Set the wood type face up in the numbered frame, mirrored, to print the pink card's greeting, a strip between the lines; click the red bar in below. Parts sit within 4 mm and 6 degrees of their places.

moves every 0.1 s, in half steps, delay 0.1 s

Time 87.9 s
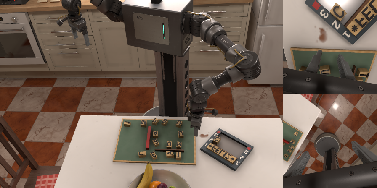C541 R396702598500600500435500576110e374626658 L532795503500600500478500402041e583698504

L429512523500460500500
L450516517500472500500
L467516511500482502500
L484512504500490502500
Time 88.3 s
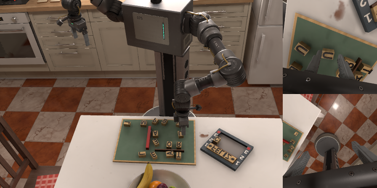C541 R396702598500600500435500576110e374626658 L519797508501600500503500400041e572701501

L494506501
hold
hold
hold
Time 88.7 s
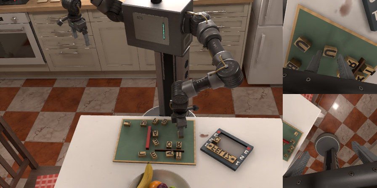C541 R396702598500600500435500576110e374626658 L518798508500600500506500400041e571702501

L500512500
L502526500
L502530502
L500522502
hold
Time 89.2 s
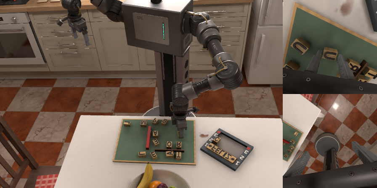C541 R396702598500600500435500576110e374626658 L518803508500600500506500400041e571705502

L500502500
hold
hold
L500500500500500500490
hold
